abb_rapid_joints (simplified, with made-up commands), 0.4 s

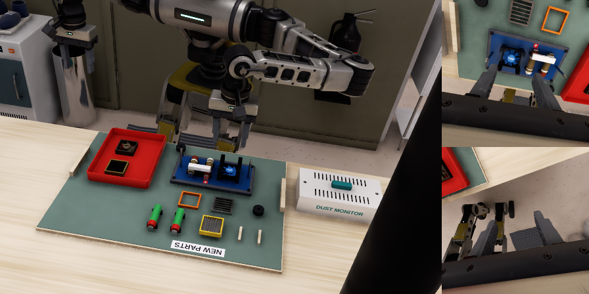R joints 129 66 -117 130 108 -88 50, 324 -246 1024, 0 0 -100, 17 -98 0, 60. L joints 88 61 -79 118 93 -99 72, 385 247 992, 1 0 -100, 26 -97 0, 58. Torso joints 401. Camera 1172 513 1614, -74 -27 -62, -40 91 8
T_ROB_R: MoveAbsJ [129.4,65.5,-116.6,129.5,108.2,-87.8,50.0], v10, fine, tool0;
T_ROB_R: g_MoveTo 60.3;
T_ROB_L: MoveAbsJ [88.4,61.1,-78.9,117.6,93.5,-98.8,71.5], v10, fine, tool0;
T_ROB_L: g_MoveTo 58.2;
Set_torso [401.2];

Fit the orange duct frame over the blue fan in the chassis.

T_ROB_L: MoveAbsJ [85.7,50.5,-83.3,103.8,87.7,-93.7,68.3], v200, fine, tool0;
